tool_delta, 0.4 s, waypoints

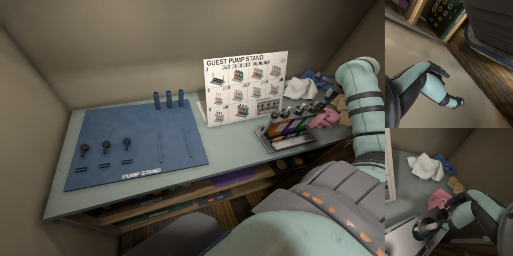R 568 402 484, 0 100 -1, 80 1 60, 30, tips 13 18 104, 20 61 105, 5 61 105. L -272 864 -263, 5 85 -53, 41 -50 -76, 39, tips 13 -4 104, 12 -75 105, 6 -36 62. Base. Head -31 46. Camera 1391, 4 77 63, 100 -5 0

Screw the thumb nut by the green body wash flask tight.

R500501501500501399501t499500500i500500500m500499500 L500500500500500500501i500500500m500500500 B500500500
